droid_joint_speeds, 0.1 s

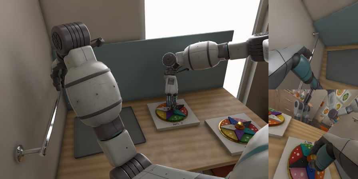R joints 78 62 -88 77 122 -84 -109, 589 -433 72, -2 2 -100, -47 88 3, 23, tips 22 33 153, 34 74 155, 9 79 154. L joints 54 -10 -6 106 -10 -115 3, 724 71 360, 0 0 -100, -100 0 0, 119, tips 21 14 152, 30 -130 154, 6 -130 154. Torso joints 562. Base. Camera 104 377 723, 60 -63 -50, -74 -67 -5

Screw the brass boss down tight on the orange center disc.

[0.00, 0.51, -0.17, 0.63, 0.12, 1.42, 1.47, 0.95, 0.000, 0.038, -0.010, 0.002, -0.018, 0.002, 0.003, -0.016, -0.009, 0.01, 0.01, 0.01, 0.00, 0.01, 0.00, -0.01, 0.00, 0.000, 0.000, 0.000, 0.000, 0.000, 0.000, 0.000, 0.000, 0.000, -0.002, 0.000, 0.000, 0.00]
